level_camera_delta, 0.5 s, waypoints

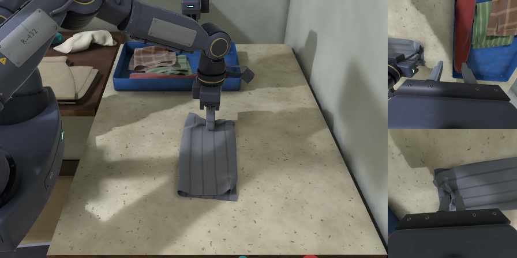R 43 593 842, 1 100 -1, -10 -1 -99, 12. L 1 450 1034, 5 100 -8, 7 8 99, 46. Base. Camera 611, 0 59 81, 100 0 0

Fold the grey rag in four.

R501501502500500501528
